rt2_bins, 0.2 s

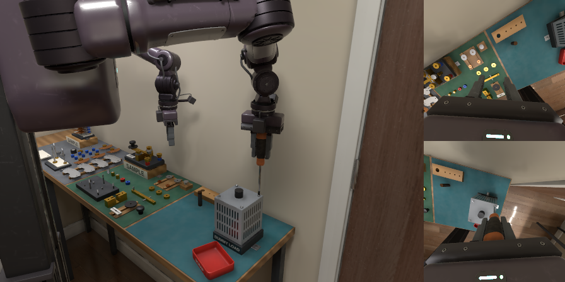R 515 11 294, 0 0 -100, 74 -67 0, 29. L 317 341 246, 0 0 -100, -9 -100 0, 44. Base. Camera 116 -721 647, 30 88 -36, 94 -33 -1

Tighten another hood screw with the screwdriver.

0 127 128 131 127 127 131 254 128 128 128 128 128 128 154 128 128 128
